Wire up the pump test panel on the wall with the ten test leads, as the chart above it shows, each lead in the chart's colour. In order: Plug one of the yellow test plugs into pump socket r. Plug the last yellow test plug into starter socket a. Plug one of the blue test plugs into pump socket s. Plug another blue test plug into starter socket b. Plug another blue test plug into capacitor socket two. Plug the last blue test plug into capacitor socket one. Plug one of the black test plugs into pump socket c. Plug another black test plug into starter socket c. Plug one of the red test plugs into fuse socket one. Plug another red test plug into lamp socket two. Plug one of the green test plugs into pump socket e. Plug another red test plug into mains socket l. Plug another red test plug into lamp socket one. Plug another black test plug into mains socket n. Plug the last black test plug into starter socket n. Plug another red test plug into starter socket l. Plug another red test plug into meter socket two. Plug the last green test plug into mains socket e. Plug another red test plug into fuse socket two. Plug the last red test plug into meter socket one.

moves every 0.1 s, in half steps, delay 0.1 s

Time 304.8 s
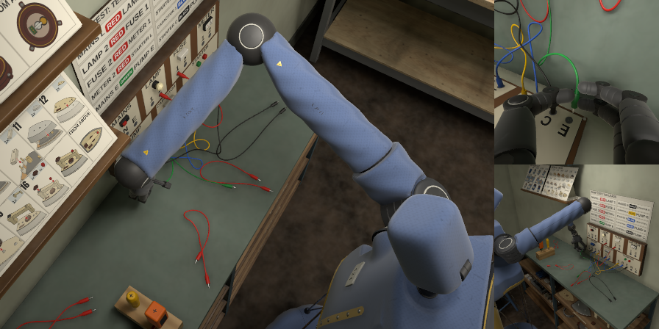C561 R445843421497592540464536414004t500485658i515511660m485512660e519707443

R480512517
R485508510
R491506505
R496502501
hold
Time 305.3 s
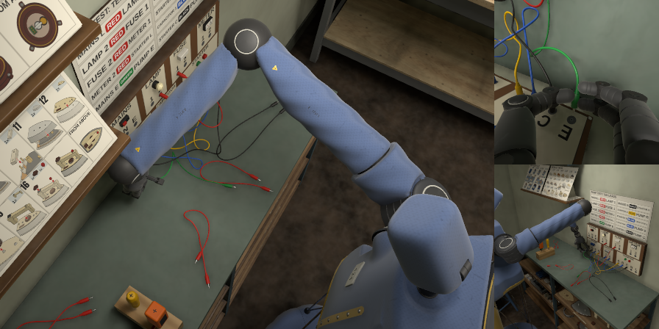C561 R441847425497591540464537414004t500485658i515511660m485512660e518710443

hold
hold
hold
hold
R494494502
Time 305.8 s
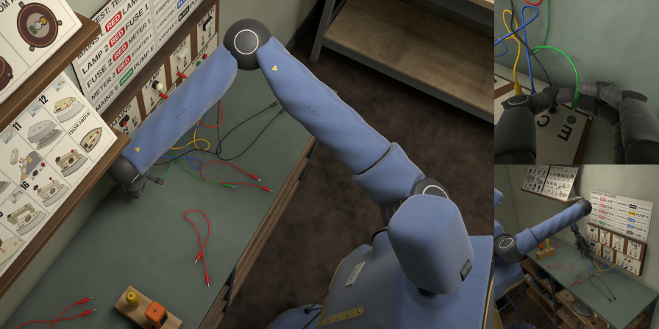C561 R441847425497591540464536414004t500485658i515511660m485512660e518710443

R485492507
R482494507
R486498505e492506494
R490498504e492506494
R493498504e495506497
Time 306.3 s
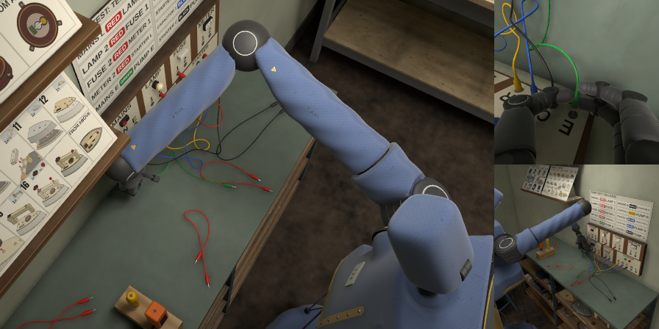C561 R437846427497591540464536414004t500485658i515511660m485512660e517710442

R494500502
R496498501
R498498501
hold
Rt500504498i500496498m500496498
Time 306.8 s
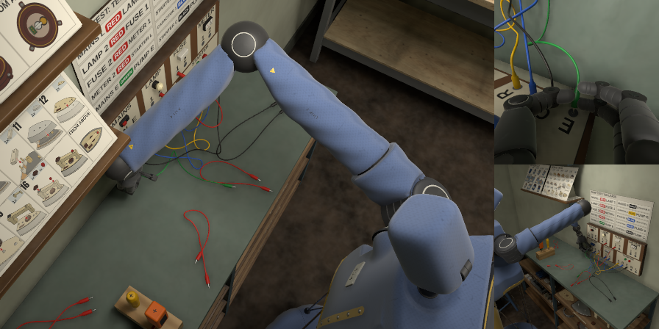C561 R436847428497591540464536414003t500486658i515511660m485512660e516711442

hold
R499496498
Rt500506497i500495497m500495498
hold
hold
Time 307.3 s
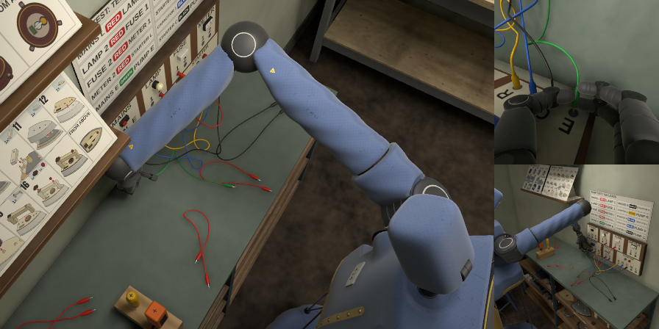C561 R436847428497591540464537414003t500486658i515510660m485512660e516711442

R499492498500502503500t500507496i500494496m500494497
R497488497498502507500
R497486497496502511500t500506497i500495497m500494498
R496484495496504517500i500495498m500495498
R496484495496504520500t500505497
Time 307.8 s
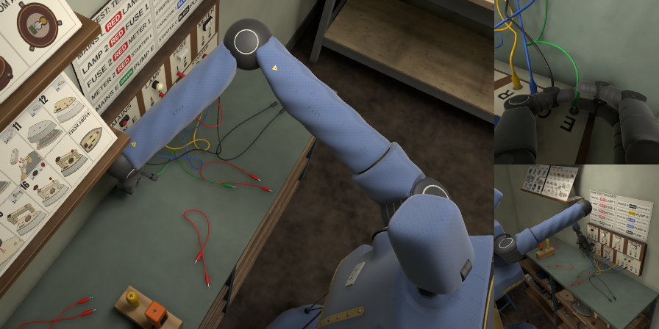C561 R436846428492592539461533414002t500486659i515510660m485512660e520710446

R496484495496502517500
R495486497498502513500
R495490497498502507500i500496498
R495492497t500506497
R495492497500500503500
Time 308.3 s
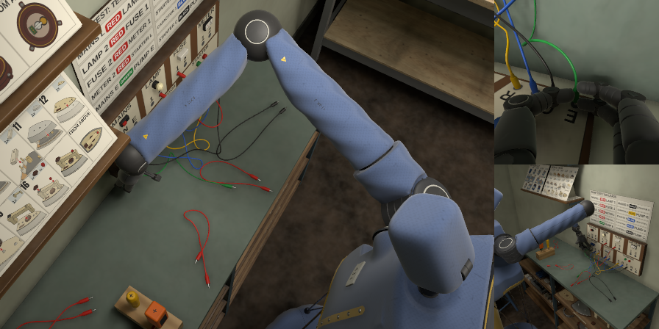C561 R434844427483591537455526414003t500485659i515509660m485512661e524709450

R496492498
hold
Ri500497499m500496498
hold
hold
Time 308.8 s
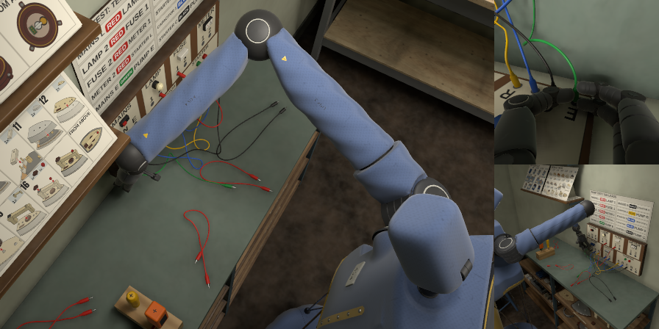C561 R434843427482591537455526414003t500485660i515509660m485511660e524709450

R497494497t500510494i500493497m500492496
Rt500516490i500488494m500487493
R495494497500500503500t500517489i500488493m500487492
R492492497500498506500t500518488i500488493m500486492
R490490498501498507500i500487493
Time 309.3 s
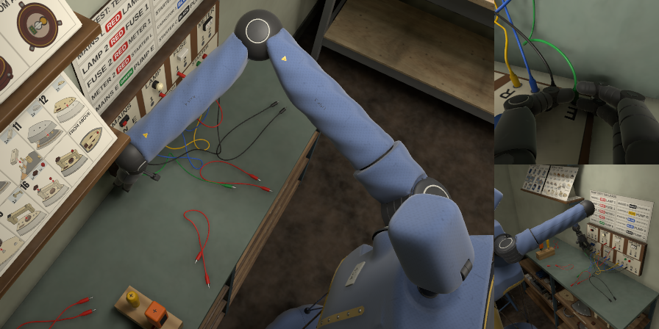C561 R433843427481591537455525415002t500485660i515509660m485511661e525709451

R489490496501498510500t500519487i500487492m500485491
R487492498501496513500
R486494499500496516500t500520486i500484491m500495498e518518527
R487494501500496516500e520528533
R487494501500496516500e522532534
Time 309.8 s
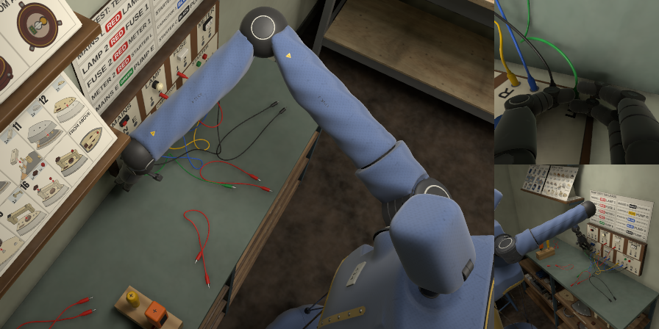C561 R433843427472589537454521414000t500486660i515509660m485499655e528711456

R490496498501496513500t500522485i500482490m500495497e519524528
R490494498501496513500
hold
hold
R487496498
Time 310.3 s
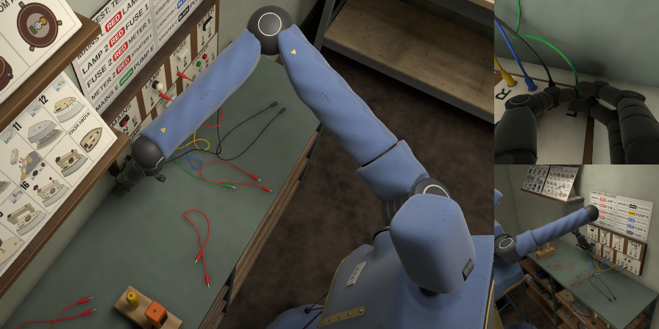C561 R432843428465586536454518413000t500486660i515510660m485499655e531714460

hold
R490496498
R496496498
R503496497
R505496496
hold
Rt500522484i500481489m500494496
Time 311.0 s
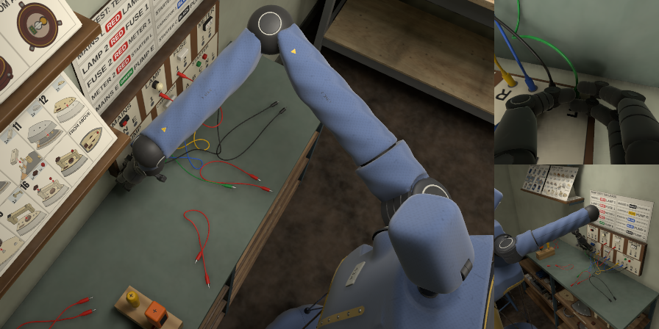C561 R432843428464586536454517413000t500487661i515510661m485499655e532714461

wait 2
Rt500514489i500488492m500500499
Rt500500496i500501497m500513503
Rt500491498i500510499m500515503
Rt500489499i500512500m500519505
Rt500490500i500511501m500513503
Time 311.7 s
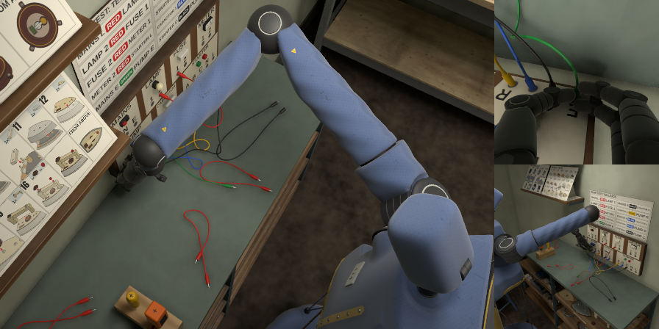C561 R432843428464586536454517413007t500483658i515515659m485511658e532714461

Rt500496500i500505501
Ri500501500
hold
Rm500501500
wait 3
R512482489
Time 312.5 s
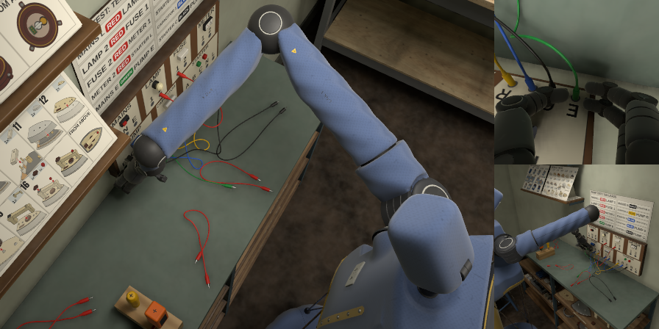C561 R433843428464586536455517413023t500476659i515522660m485521660e532714461

R523466480
R536454468e513472499
R547456459e511470498
R560462447500492494500e513468497
R568472435502480487500
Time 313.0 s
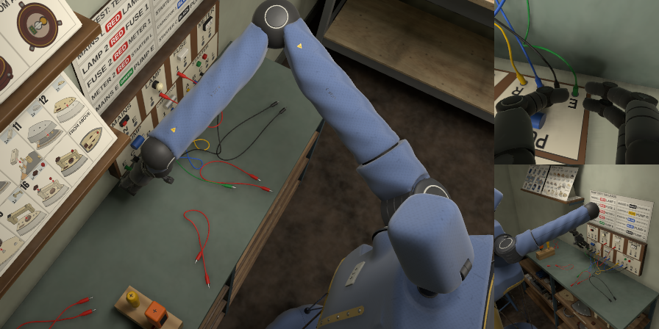C561 R441834421463586536455517412023t500476659i515522660m485522660e536706460

R566488427506462479500
R558506426508448472500
R553516424506440468500e491494489
R552518420505438469500e491494489
R552516420503438470500e488496486
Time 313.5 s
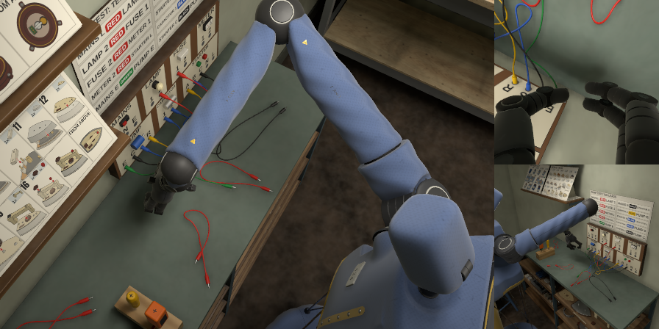C561 R457834402469591526499527404023t500476659i515522660m485522660e535702457

R552518420505436472500
R554516419506434473500
R555518417505434475500
R555518417504434478500e473502475
R555520417503432479500e473502475
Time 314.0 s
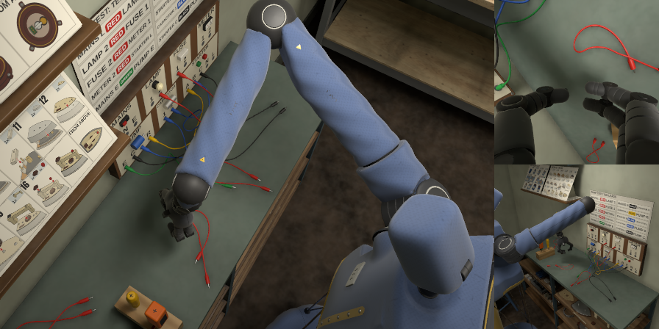C561 R472839382479596516558525423023t500476659i515522660m485522660e528701450

R555518417500430482500e477510480
R555518417497428481500e478516484
R554518419497428481500e474516480
R552518420498430483500e468516472
R549518425500434484500e467514468
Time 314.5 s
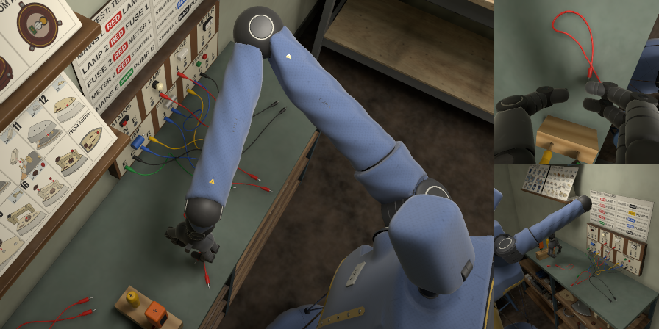C561 R486845360489599506596512475023t500476659i515522660m485522660e520702442

R544516432498440486500e470512468
R540518439497448487500
R533520450496458490500
R524530466496470493500
R514534477496482495500
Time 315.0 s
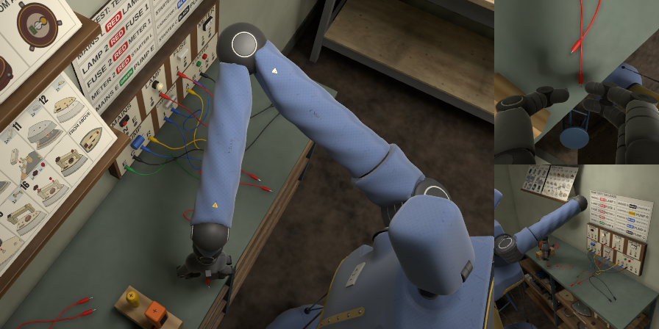C561 R497850345498600501597502523023t500476659i515522660m485522660e512707433

R506530489497492497500
R503522495
R502510499
hold
hold
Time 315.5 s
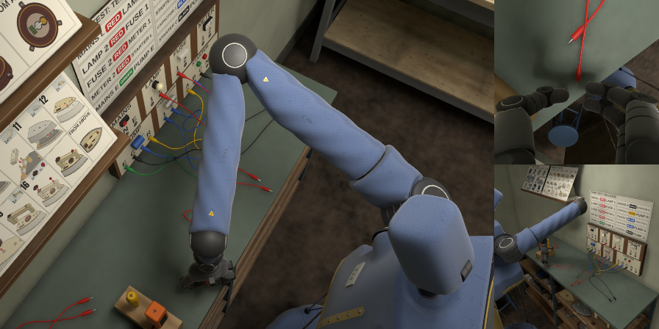C561 R498857343500600500596500528023t500476659i515522660m485522660e510712433

hold
R501510507507502502500
R499524517512502505500e482504473
R497532524515502505500
R497534524517504504500
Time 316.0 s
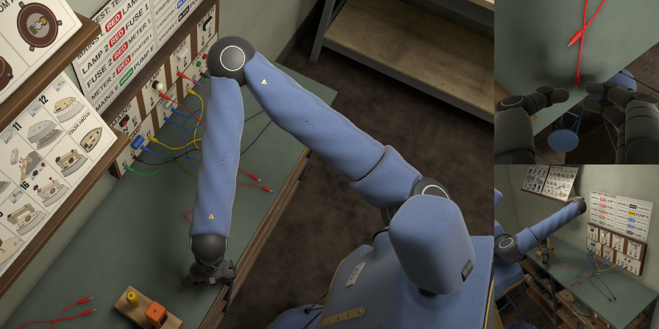C561 R498860346498600505596501528023t500476659i515522660m485522660e507712429

R499534520514504504500
R499534511
R501528504504500502500
R503524500
R500516497
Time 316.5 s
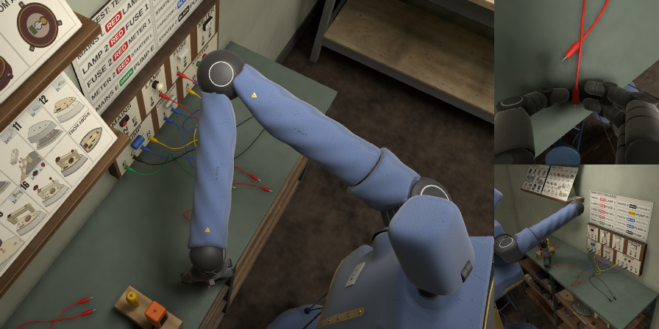C561 R497869350496599513597500526023t500476659i515522660m485522660e502718424

R500512497
hold
hold
hold
Rt500505500i500495500m500497502
